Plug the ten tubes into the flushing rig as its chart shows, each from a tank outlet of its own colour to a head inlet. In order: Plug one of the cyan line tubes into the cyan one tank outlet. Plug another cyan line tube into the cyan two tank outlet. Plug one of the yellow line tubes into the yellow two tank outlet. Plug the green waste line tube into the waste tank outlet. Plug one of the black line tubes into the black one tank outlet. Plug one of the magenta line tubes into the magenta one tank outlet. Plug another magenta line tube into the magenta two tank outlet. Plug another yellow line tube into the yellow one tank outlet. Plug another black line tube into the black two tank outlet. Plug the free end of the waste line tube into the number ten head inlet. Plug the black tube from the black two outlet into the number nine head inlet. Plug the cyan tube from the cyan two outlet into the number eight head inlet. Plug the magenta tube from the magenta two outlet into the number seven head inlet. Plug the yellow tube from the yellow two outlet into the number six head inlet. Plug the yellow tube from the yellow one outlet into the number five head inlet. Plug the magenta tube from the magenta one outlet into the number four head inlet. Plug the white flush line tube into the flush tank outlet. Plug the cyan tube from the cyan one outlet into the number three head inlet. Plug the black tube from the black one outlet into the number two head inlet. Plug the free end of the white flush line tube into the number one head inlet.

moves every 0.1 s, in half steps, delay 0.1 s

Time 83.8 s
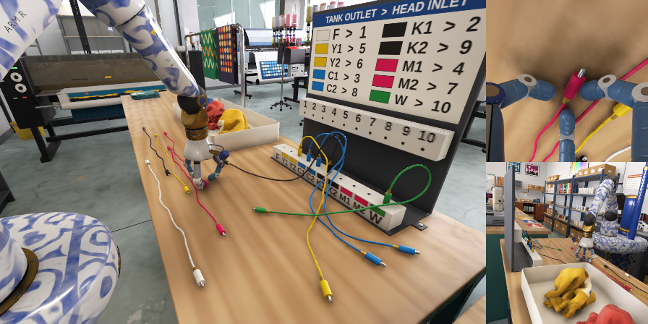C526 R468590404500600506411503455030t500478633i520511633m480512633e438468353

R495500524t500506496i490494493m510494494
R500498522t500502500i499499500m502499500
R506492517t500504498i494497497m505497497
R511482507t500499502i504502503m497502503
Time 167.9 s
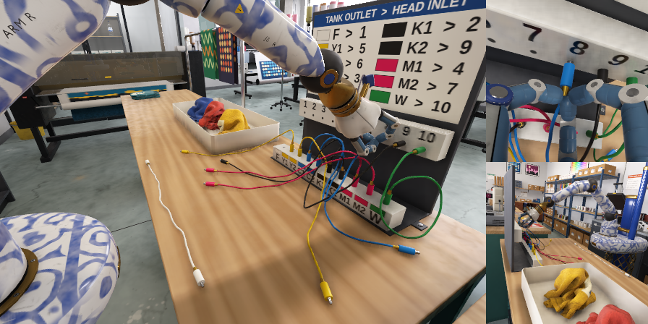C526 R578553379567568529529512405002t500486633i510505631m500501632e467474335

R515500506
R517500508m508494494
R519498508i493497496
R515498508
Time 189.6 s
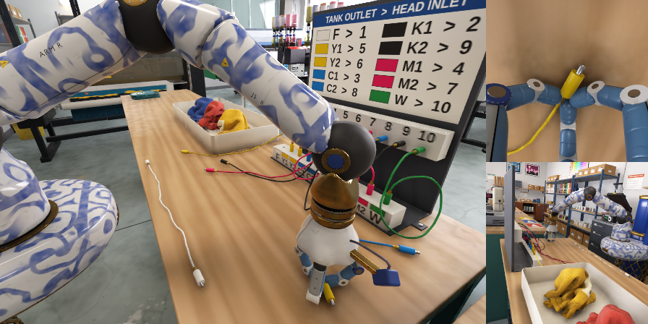C526 R532592317500600500400500498005t500486632i509507630m496504631e468488348

R499436506t500506497i495496497m506495495
R498404516t500504498i497497499m504496497
R497388528t500505498i497497498m505496497
R497382546t500505497i496496497m505495496
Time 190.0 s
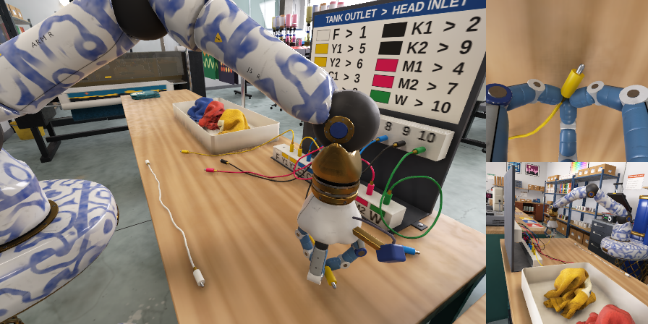C526 R532580318500600500400500498004t500486632i509507631m496504631e465481350

R499388562t500506496i495496496m506495494
R504412577496486502500t500507496i494495496m507494494
R509438587490470503500
R511460582481452504500
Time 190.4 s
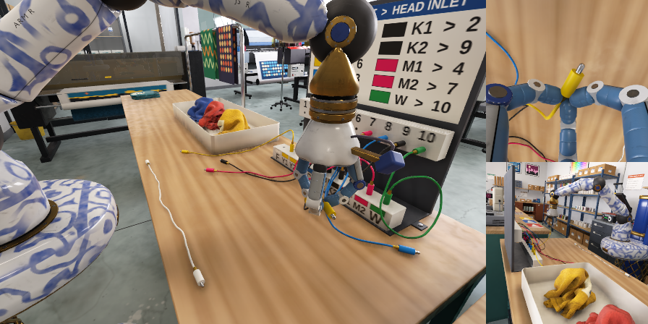C526 R532557331501600499400500494004t500486632i509506631m497503632e456472355

R512472576477438504500
R510478572478432502500
R508478571480432500500
R510474576480432498500
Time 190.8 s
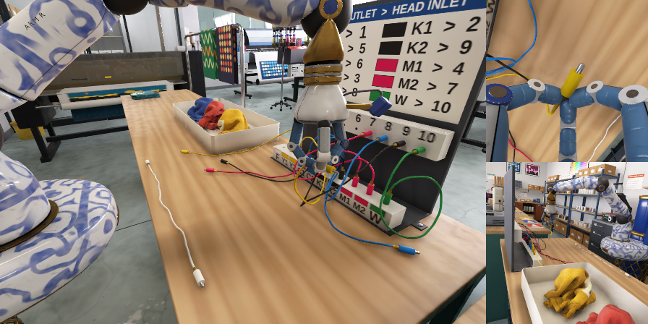C526 R534550347502599484411495454004t500486633i509506631m497503632e452473363

R511472580483430494500
R509474581487430491500
R511476584489428489500
R523494581494430485500
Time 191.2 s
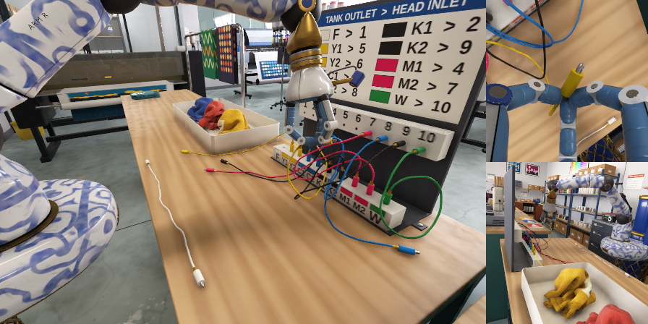C526 R537545364516596476445489417003t500486633i509506631m497503632e446471370

R537518581502432482500
R550540580511434477500
R560552579519436474500
R575552571525444475500
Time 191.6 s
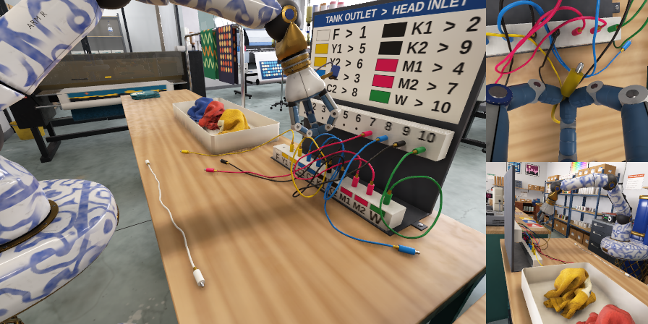C526 R545547382537592490492492401003t500486633i509506631m497503632e444470371

R584548560525456477500
R572534540518476486500
R552522526
R529512513
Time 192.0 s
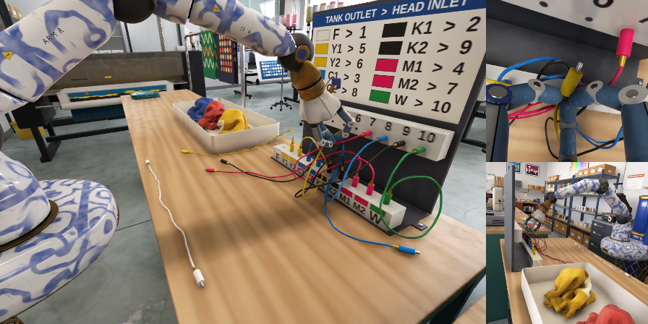C526 R561557396549586516523505403003t500486633i509506631m497503632e455477365

hold
R502500498502500498500t500506496i495497497m506495495
Rt500505497i497497498m504496496
hold
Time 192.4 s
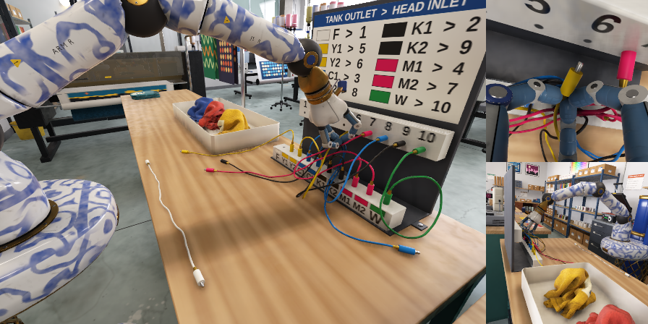C526 R564559397550585518524506403003t500486633i509506631m497503632e458481365

R506496501
R512494503
R513496506
R513498506
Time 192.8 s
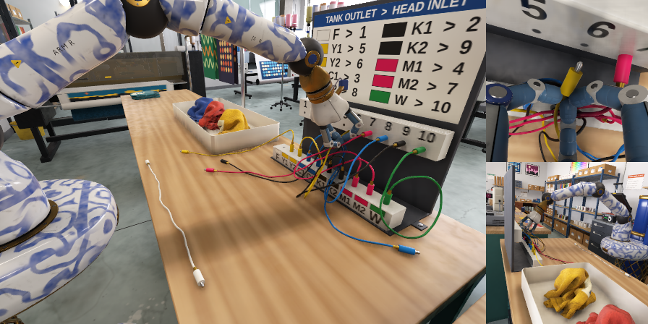C526 R565558398550585518524506403004t500486633i509506631m497503632e459482365

R511498505
R511500505
R510500505
R508498503500500498500
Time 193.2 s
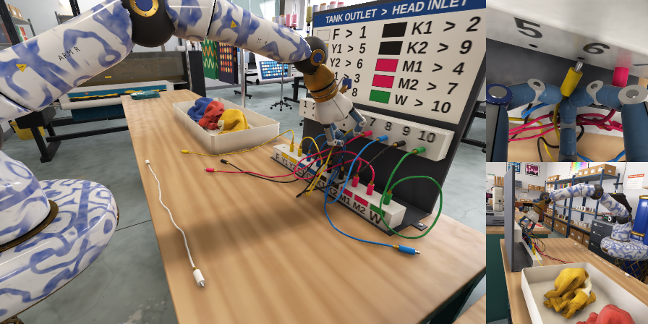C526 R568558399550585518524506403004t500486633i509506631m497503632e460486365

R504494500503500494500
R502492498507498489500
R500488496510498483500t500507496i495496497m506495495
R501486494510498481500i495496496m507494495
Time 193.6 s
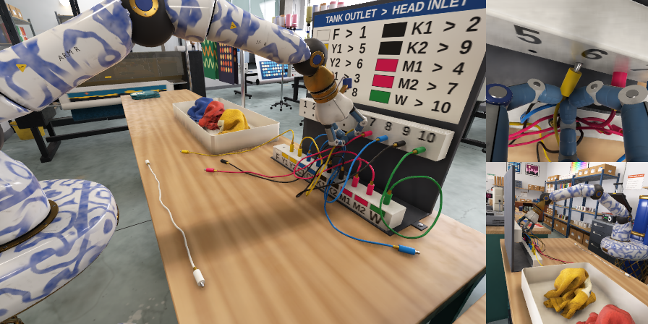C526 R569557399553582520525507403004t500486633i509506631m496504632e460484364

R501484494510498481500
R503482494510498481500t500508495i495496496m507494494
R504482496510500483500
R506484497508500485500i494497496
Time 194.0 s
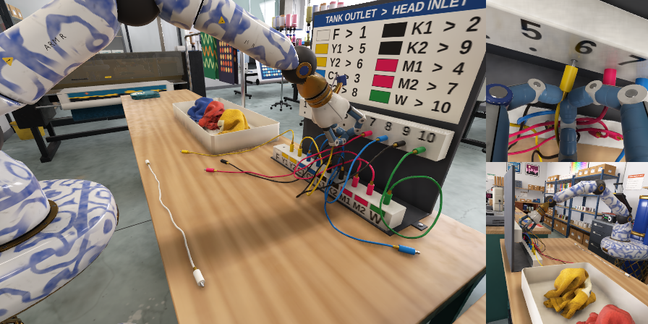C526 R568555398563573527528511405003t500486633i509505631m498503631e457477360

R508490497505500490500
hold
hold
hold
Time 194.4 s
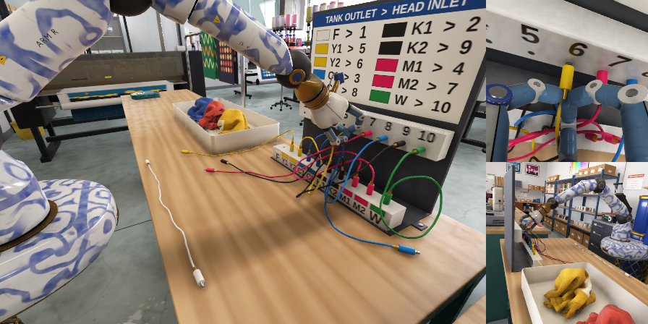C526 R569553398567568529529512405003t500486633i509505630m498503631e457474356

R510498503
R513498506
R515498506
R517498506
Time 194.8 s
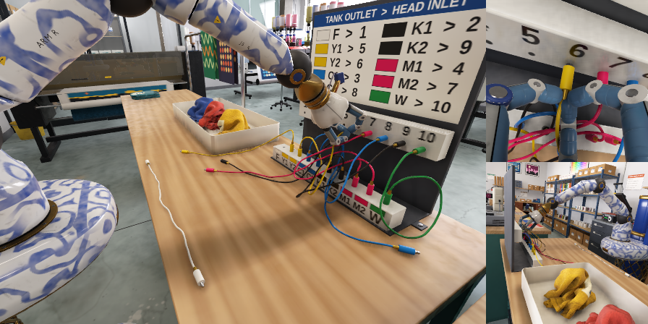C526 R569553398567568529529512405003t500486633i509505630m498503631e457475356

R517498506
R517496506
hold
hold
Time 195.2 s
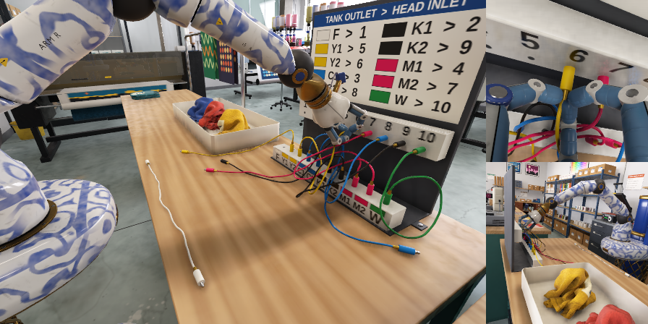C526 R570553399567568530530512405003t500486633i509505630m498504631e458476357

R508498499t500507496m506494496
R500498496t500504498i497498499m501497498
R493496493t500498499i503502501m492502501
R485494492t500495500i507505502m486506502
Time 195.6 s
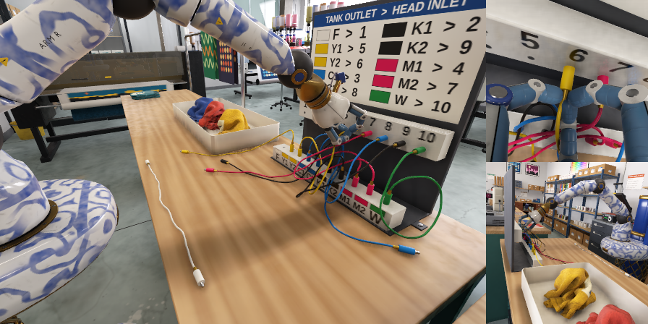C526 R570553399568568530529512405003t500486633i509505630m498503631e458475357

R477486489t500495500i508505502m485507502
R467476486500498502500t500496500m488506501
R444466480493488505500
R416464473487476511500m499501500
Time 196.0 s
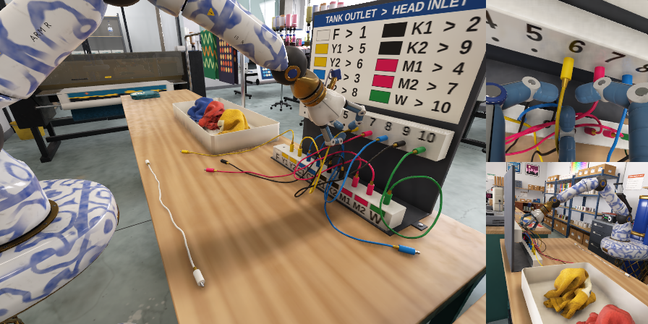C526 R565550397567568530529512405023t500481633i516510632m483510633e454470354

R399480471480460518500m501499500
R392498474473446525500m502499500
R389508482469438527500
R390510494469436527500
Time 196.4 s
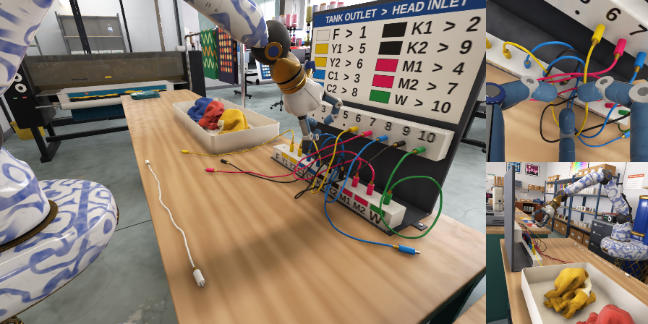C526 R545546391551578535553504415025t500480633i517510633m482510632e445458343

R395516523469436525500
R398522549472434521500
R402526572472432519500
R405526580472434517500
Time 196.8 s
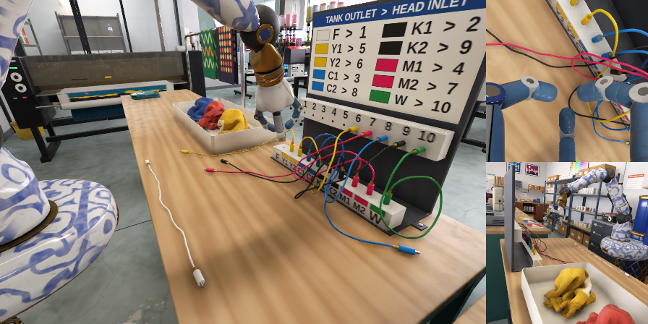C526 R521550395521592534586500448024t500480633i517510633m483510632e442455343

R404526588474434515500
R404528588476434514500
R404526586479436508500
R404526588483436504500
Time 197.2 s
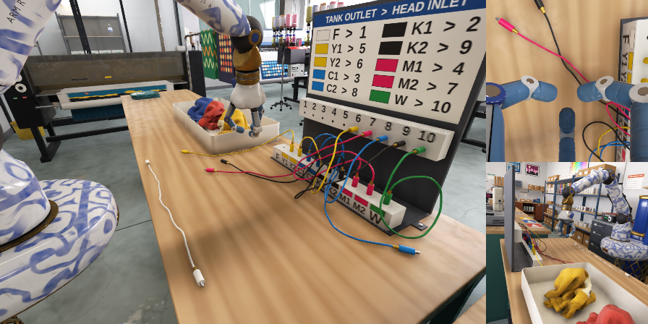C526 R500555412498598520600504494024t500480633i517510633m483510632e444460354

R404526586488438501500
R402528586490438499500
R402526584492440497500
R404526584494442497500
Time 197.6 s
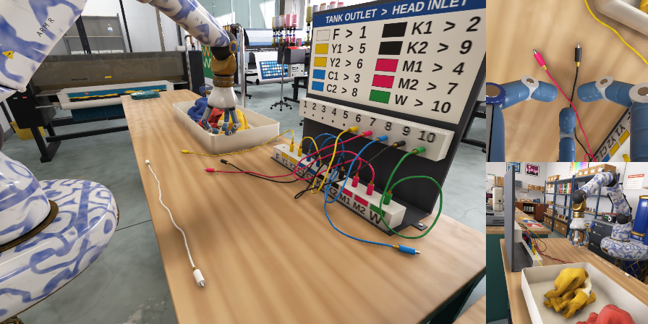C526 R479561431491599506592506539024t500480633i517510633m483510632e441465367

R404526584496442496500
R404528584499440492500
R409538579501440490500
R418548569503444490500
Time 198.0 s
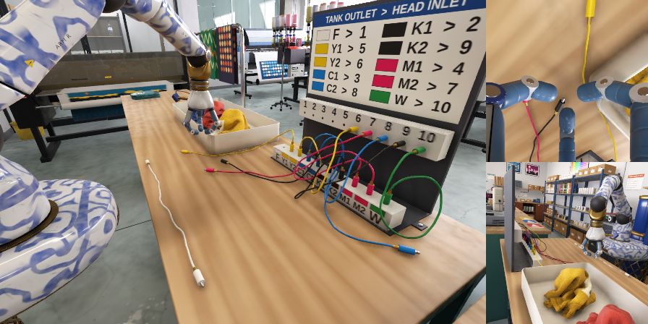C526 R459567449493600499566505575024t500480633i517510633m483510632e436471380

R442548550505456494500
R465542528504470496500
R487524511502486498500
hold
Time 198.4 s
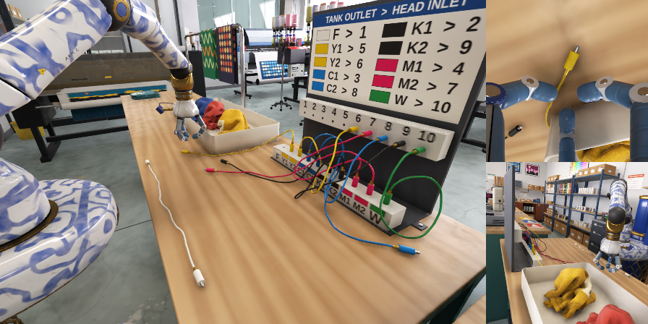C526 R446577460498600499538501593024t500480633i517510633m483510632e432477388

hold
hold
hold
R500522498500494500500
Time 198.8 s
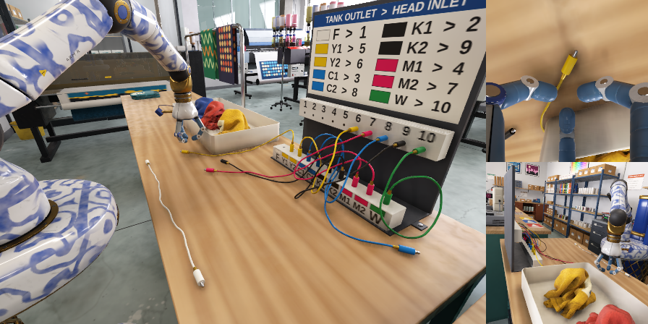C526 R445578460499600500536501593024t500480633i517510633m483510632e431478389

R500546498500488498500
R500556500500488498500
R500552498500492500500
R500536498
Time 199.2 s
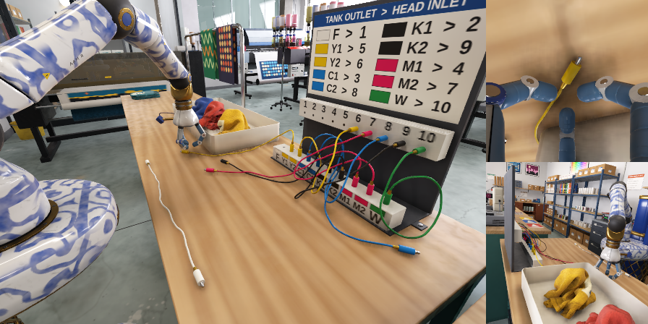C526 R445586460499600499530501595024t500480633i517510633m483510632e432482391

R500524498
R500512500
R500504500
hold
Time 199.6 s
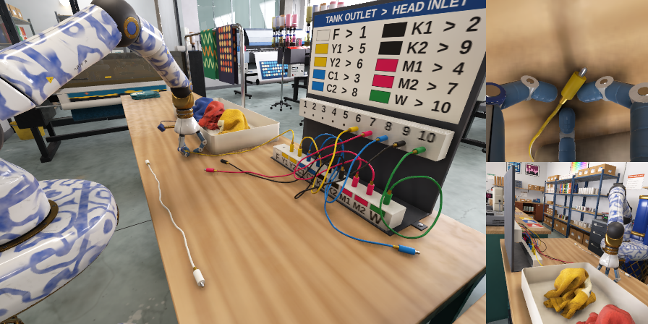C526 R445592460499600500529501596024t500480632i517510632m483510632e433485392

hold
R498500500t500505500i496498500m504498500
R496500502
Ri496497500m504498500
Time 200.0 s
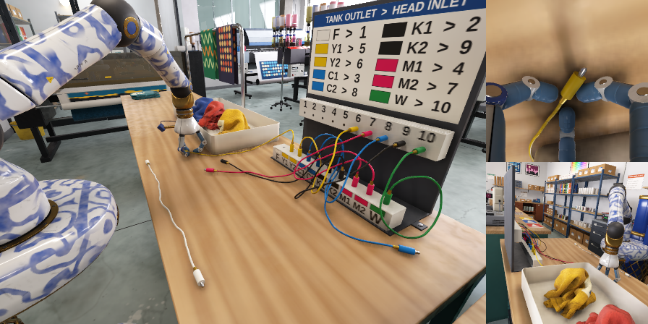C526 R445592460499600500529501596020t500483632i516509632m485509632e433484392

Ri496497500m504498500
Rt500498500i501500500m504498500
Rm504497500
Rt500499500m504497500
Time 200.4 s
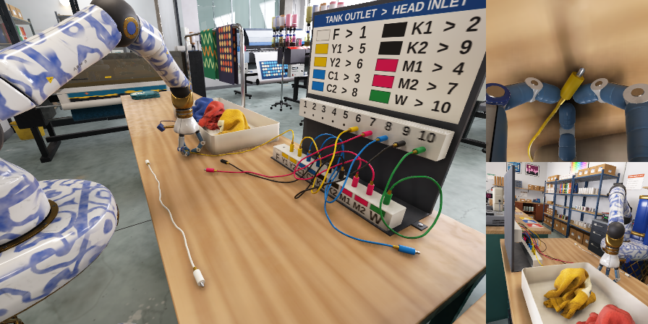C526 R445592460499600500529501596014t500483632i514508633m489507632e433484393

Rm504497500
Rm504498500
Rm504498500
Rm504498500
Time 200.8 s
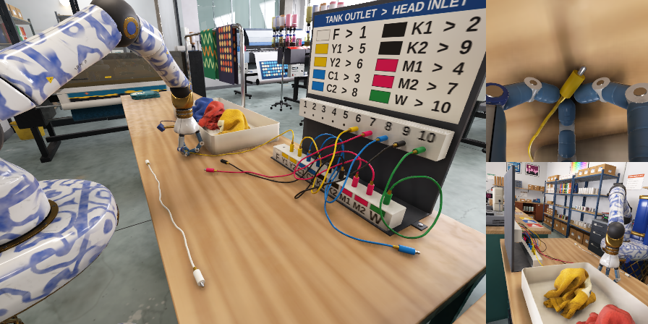C526 R445592460499600500529501596012t500483632i515509632m494504632e433485393

Rm504498500
Rm504497500
Rt500502499i498499499m501499499
Rt500504498i495497497m503498496
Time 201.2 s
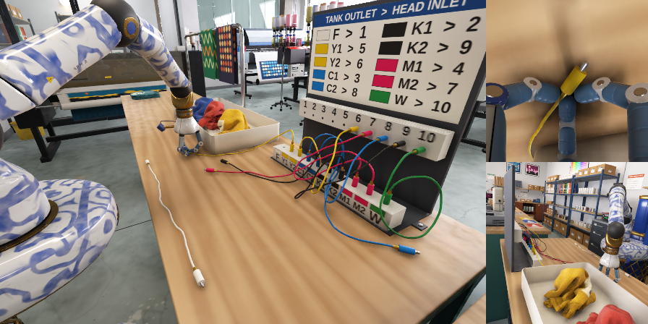C526 R445592460499600500529501596009t500483633i515509632m498502633e433484393

Rt500507497i492495495m506496494
Rt500505498i495497497m504497496
Rt500503499i498499500m503497498
Rt500504498i497498499m504496497
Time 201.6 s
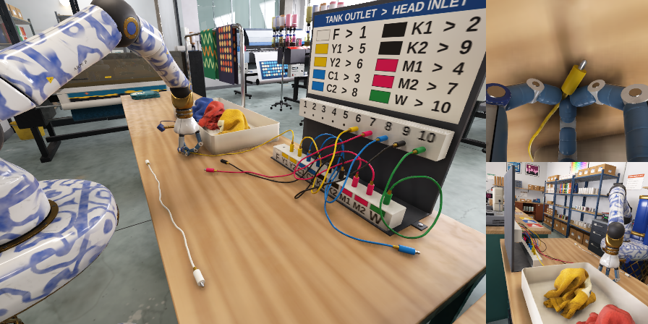C526 R445592460499600500529501596004t500485632i511506630m498502631e433485393

hold
R500496498m505496496
R503472492
R508442485
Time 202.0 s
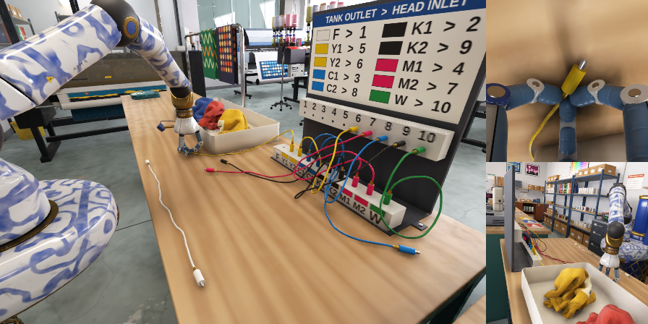C526 R445591460499600500529501596004t500485632i510506631m498502632e433484392

R513412469
R519396456t500505498e503430440
R527396437i496497497m506495495
R535406421498502500500t500506497i495497497m507495495
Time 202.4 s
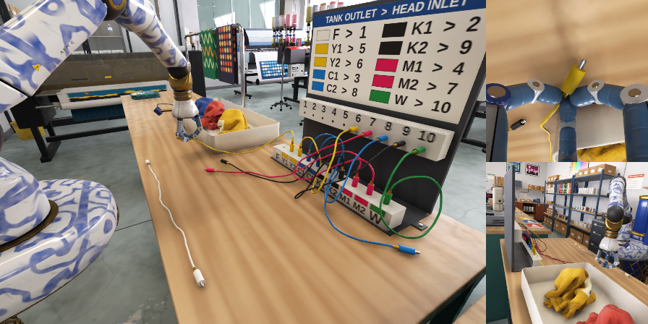C526 R448572452500600501529500596004t500486632i510506631m499502632e433473384

R538414414498504498500t500506497i494497497m508494494
R538414410
R538414410498504500500t500506496i494497496
R542418408500506498500t500507496
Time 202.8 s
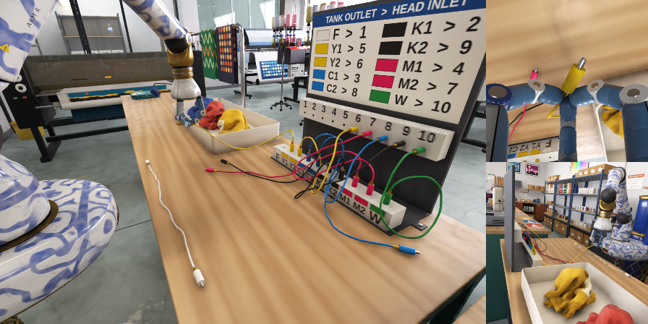C526 R456554434501600501531499595003t500486632i510506631m499502632e431457366

R554434409503518492500
R566452409504534486500
R580472410508550479500
R586488415511558475500
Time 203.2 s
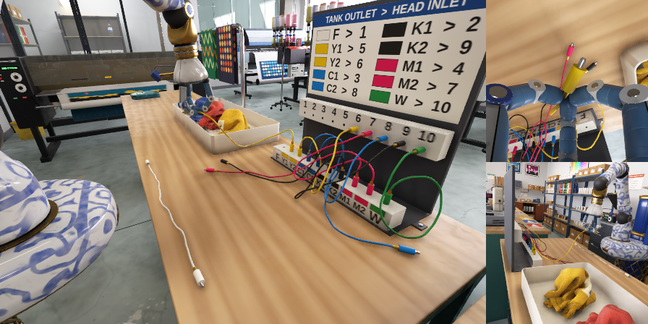C526 R469541415509600504547493588002t500486632i510506631m499502632e423447351

R587494419515564475500
R587496423516566480500
R587498423520566482500
R585498425522564484500
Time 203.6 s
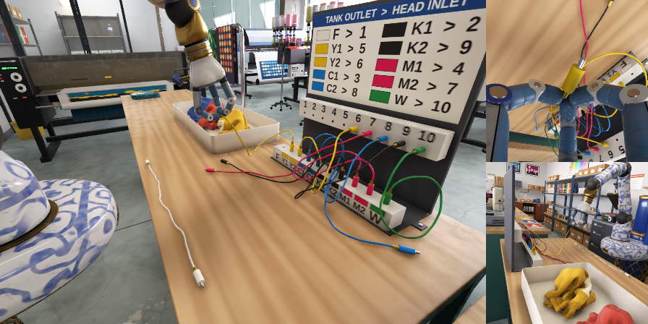C526 R488540398527596506579474555002t500487632i510506631m499502632e418444344

R582496427524566485500
R580498432523566488500
R577504454527564493500
R579510480531564495500
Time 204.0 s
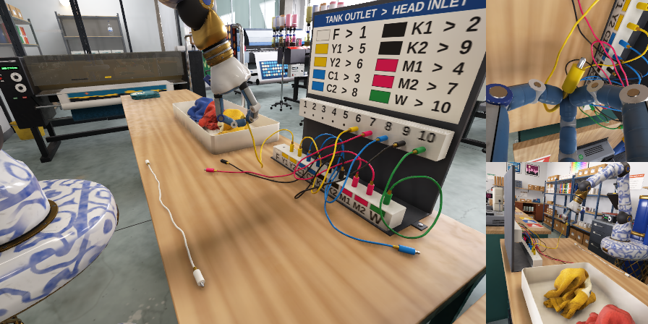C526 R506539383539592506592461507002t500487632i510506631m499502632e419444341

R575520510532562498500
R575526532532562500500
R574528542534560500500
R572528544538560500500
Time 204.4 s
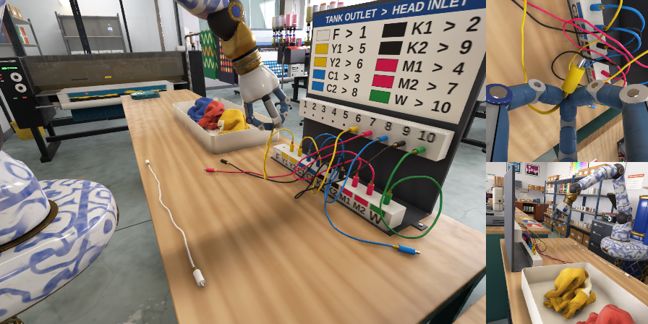C526 R522544386542590509583465456002t500487632i510506631m499502632e429449346

R570528542540560500500
R568528542540558502500
R568528542540558502500
R572528544538556502500
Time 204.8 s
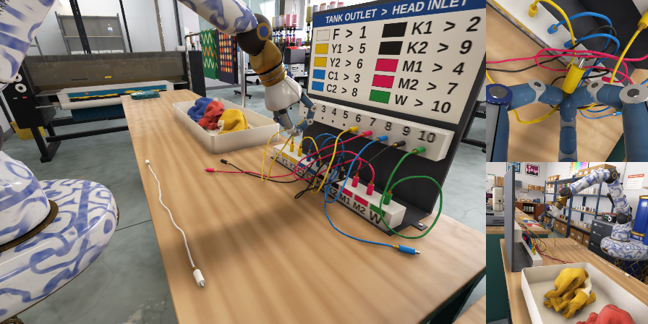C526 R537550394546588514555485418002t500487632i510506631m499502632e440457354

R583532549532546501500
R589536552524532501500e565582533
R572532544514518500500e554574524
R549524530508510497500e536556516
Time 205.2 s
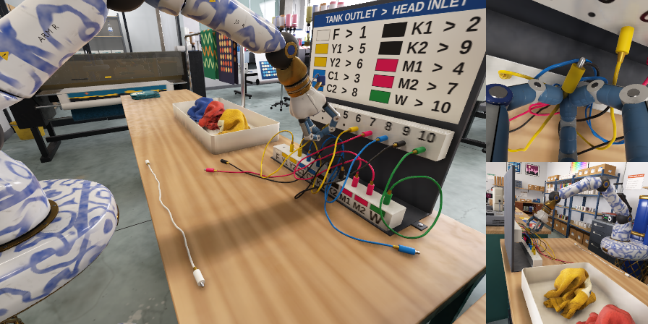C526 R555557404549586517527504404002t500487632i510506631m499502632e452472362

R524512517
R507504507502500498500
Rt500505497i495497497m507494494
R500498502i496498498m505495496
